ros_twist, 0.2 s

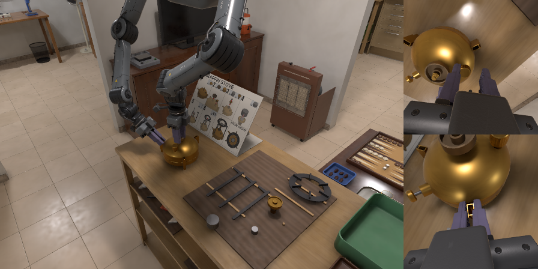R 272 19 65, -39 59 -71, 84 54 0, 12. L 260 168 167, 0 1 -100, 89 45 0, 34. Base. Camera 759 955 854, -50 -64 -59, -78 63 -2

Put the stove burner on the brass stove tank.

right_twist: {linear: {x: 0.000, y: 0.000, z: 0.000}, angular: {x: 0.00, y: 0.00, z: 0.00}}
right_gripper: {position: 0.000}
left_twist: {linear: {x: -0.045, y: 0.178, z: -0.004}, angular: {x: -0.04, y: 0.00, z: 1.59}}
left_gripper: {position: 0.034}
cmd_vel: {linear: {x: 0.000, y: 0.000}, angular: {z: 0.00}}
